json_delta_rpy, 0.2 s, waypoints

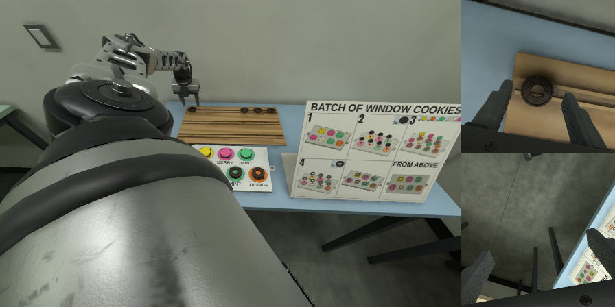R 305 -153 400, 0 0 -100, 0 100 0, 110. L 298 754 54, 11 16 -98, 81 -58 0, 58. Base. Head 57 50. Camera 82 65 500, 35 54 -77, 84 -54 0

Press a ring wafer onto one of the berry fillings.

{"right": {"position": {"x": 0.1, "y": 0.1, "z": 0.0}}, "left": {"position": {"x": -0.2, "y": -0.1, "z": -14.2}, "rotation": {"roll": 0.0, "pitch": 0.1, "yaw": -1.8}}, "base": {"forward": 0.1, "left": 0.0, "turn_left": 0.0}, "head": {"pan": -0.1, "tilt": 0.0}}
